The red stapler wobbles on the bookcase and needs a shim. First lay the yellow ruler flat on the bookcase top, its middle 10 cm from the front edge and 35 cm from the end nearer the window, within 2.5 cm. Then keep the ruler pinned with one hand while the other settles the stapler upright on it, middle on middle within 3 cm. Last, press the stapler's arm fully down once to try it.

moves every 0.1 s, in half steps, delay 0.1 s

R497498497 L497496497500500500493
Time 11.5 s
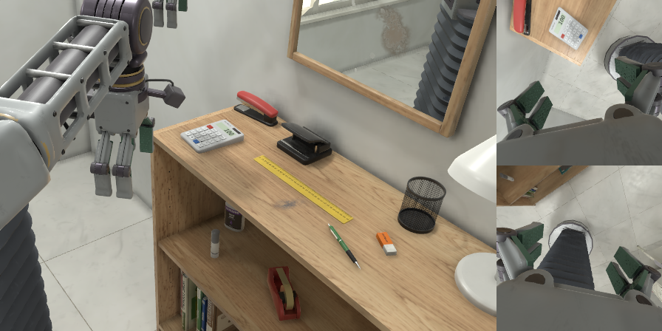C534 R464620418500600500492500400112e439575321 L463609559499600499492499400112e365574572

L513506488500504500500
L539522473500510500486
L557532464500514500500
L560534464501516498500
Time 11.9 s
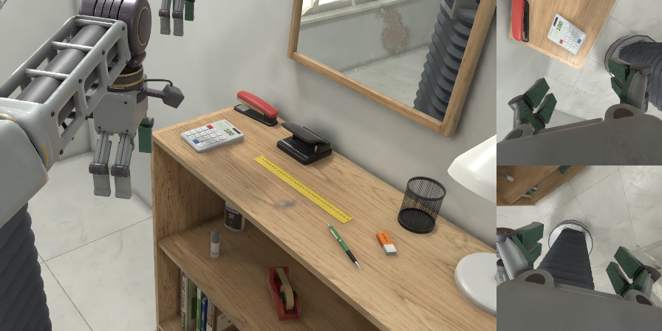C534 R464620418500600500492500400112e439575321 L469612556499600499487499401098e371578573

L557532464501516498493
L553530466500514500500
L551530465500514500500
R497496497 L554530465501516498493e574564482
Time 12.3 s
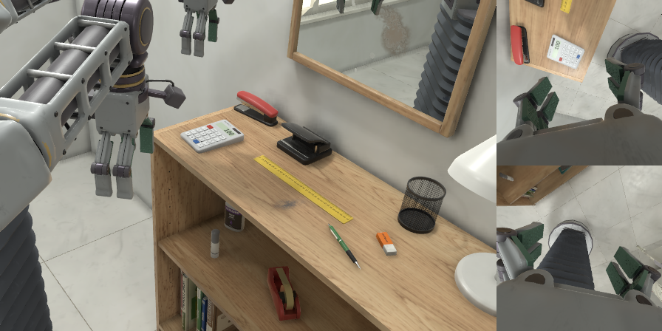C534 R464620418500600500492500400112e439575321 L482620548498600499475499403091e388593573

L565536458501518498500e579558473
L574542453500520497492e585552465
L580548450500522500500e585542460
L580546450501522498492e578526459
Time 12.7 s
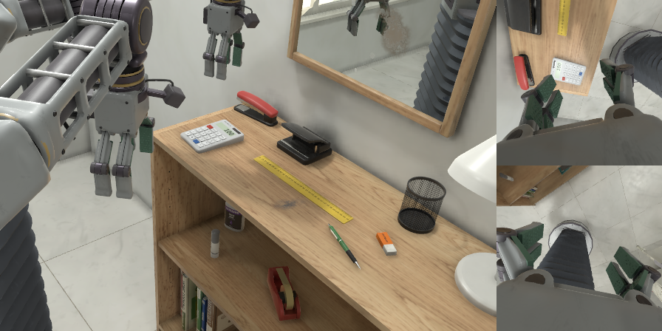C534 R464620418500600500492500400112e439575321 L498629539499600499461499408076e405606568

L580544450500520497500e576522455
L579544451500520497492
L579546451501522498500
L581548451500522497500
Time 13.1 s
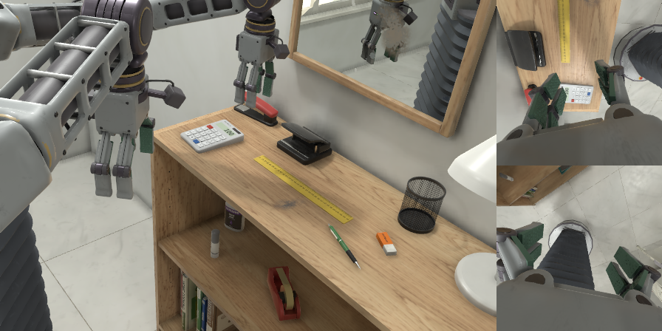C534 R464620418500600500492500400112e439575321 L518641527498600500445499417062e426613554

L579550451500522497500
L574556453501522496500
L571562458501520496500
L565568461500520497500
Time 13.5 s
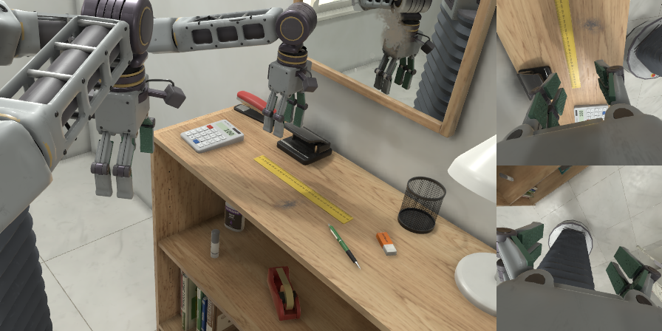C534 R464620418500600500492500400112e439575321 L534652518499600500433499426062e436616544

L553566469500518497500
L539560476500516497500
L520536489501510496500
L503510497
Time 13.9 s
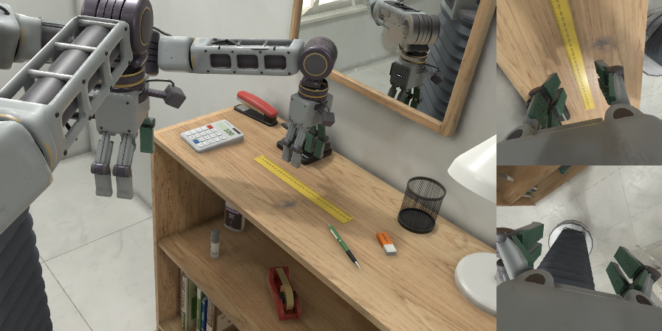C534 R464620418500600500492500400112e439575321 L545666511499600500424499435062e445618531

L496498502501500498500
hold
hold
hold
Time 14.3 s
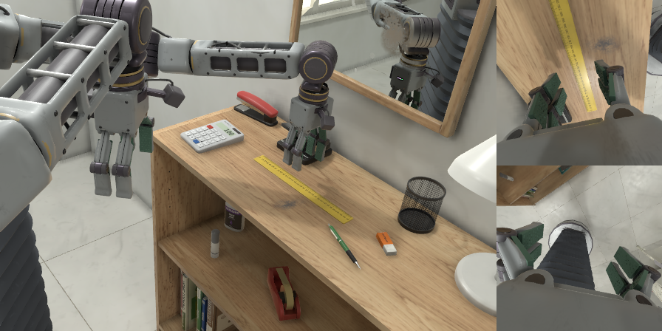C534 R464620418500600500492500400112e439575321 L545667511500600500423500436062e445618530

hold
L496494499
L494492498
hold
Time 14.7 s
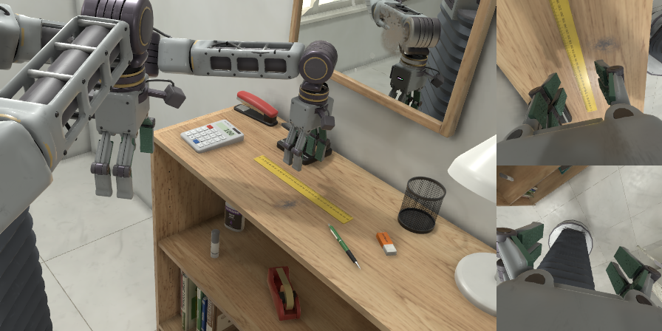C534 R464620418500600500492500400112e439575321 L545667511500600500424500436062e445618530

hold
hold
L497520500500500500496
L496544499500500500492
L497560497
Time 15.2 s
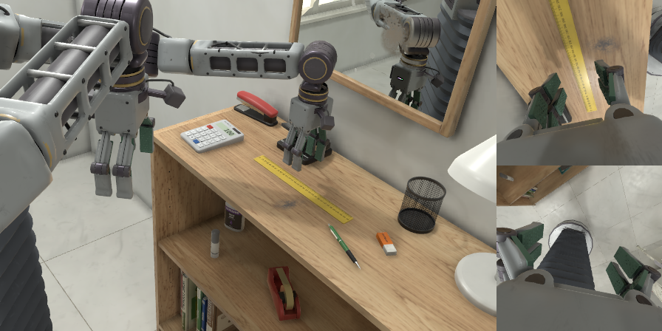C534 R464620418500600500492500400112e439575321 L545670511500600500424500435057e445620530

L500560497
L497550497e503510487
L497534497
L497520500
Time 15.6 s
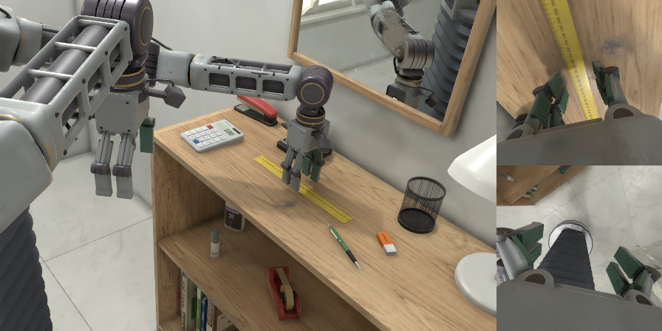C534 R464620418500600500492500400112e439575321 L545682511499600500423500436054e445623529

L497514497498500499497
hold
L494502498
L494502498500500500490
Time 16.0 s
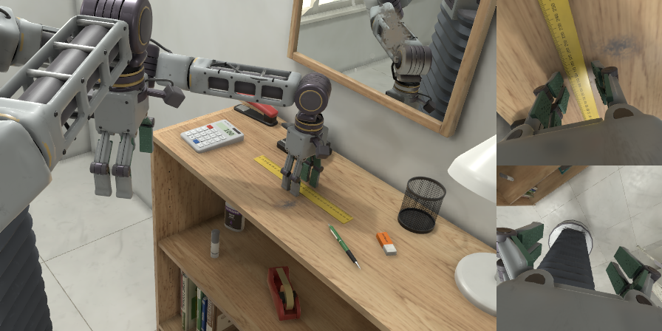C534 R464620418500600500492500400112e439575321 L545685511500600500424500436051e444624528

L496502499500500500472
hold
hold
L497502500
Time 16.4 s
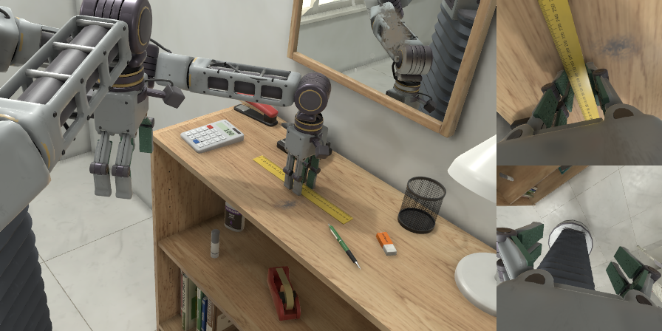C534 R464620417500600500492500400112e439575321 L545685511500600500423500436033e444624528

L497484500
L497464500
L497446497
L495446496
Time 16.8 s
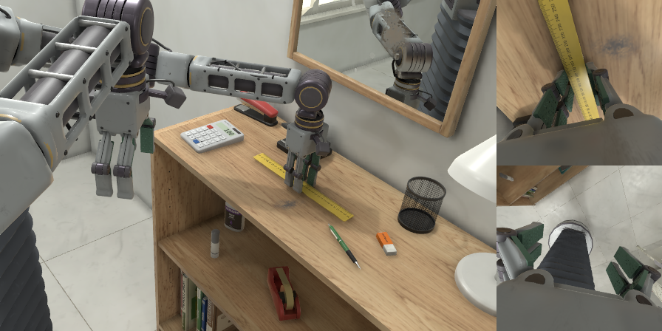C534 R465620418499600500492500400112e439575321 L545682511500600500424500436033e444623529

L495464496
hold
hold
hold
